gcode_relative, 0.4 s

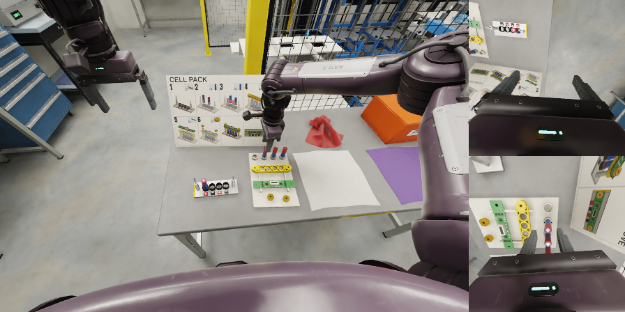R 567 -178 104, 0 0 -100, 100 1 0, 40. L 530 226 344, 0 0 -100, 0 100 0, 110. Base. Head -6 53. Camera 131 -7 623, 60 -6 -80, -10 -100 0

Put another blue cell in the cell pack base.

T1 G91 G1 X2.0 Y-4.4 Z-23.7
